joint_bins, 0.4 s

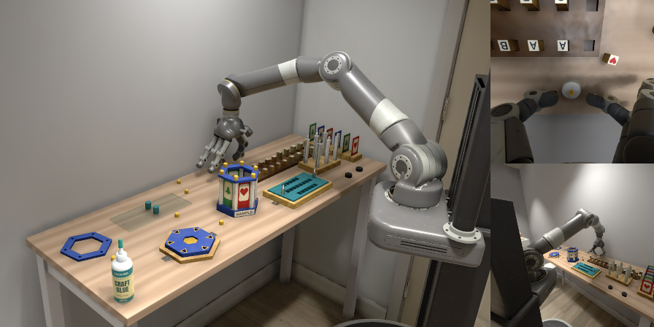R joints 44 58 37 65 -56 80 -93, 696 -287 36, 0 1 -100, 46 89 1, 44, tips 0 -34 158, 30 119 162, 0 32 160, -30 120 161. Torso joints 646. Base. Camera 173 1352 788, 25 -88 -40, -96 -29 4

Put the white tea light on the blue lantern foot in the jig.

128 134 128 130 126 120 133 74 128 128 128 128 127 129 128 128 128 128 127 129 129 128 128 128
